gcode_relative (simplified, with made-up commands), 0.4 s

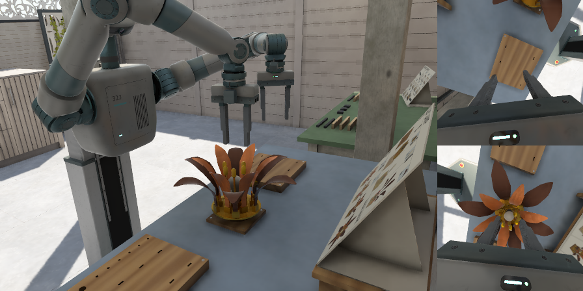R 552 17 252, 0 -1 -100, 99 16 0, 54. L 535 328 246, 0 0 -100, -87 -50 0, 73. Base. Camera 1031 -770 578, -53 77 -34, 83 55 -5

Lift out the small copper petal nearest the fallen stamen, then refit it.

T1 G91 G1 X1.4 Y28.2 Z-65.1 A-0.2 B0.1 C-3.4 S54.4
T2 G91 G1 X-0.1 Y0.5 Z-0.1
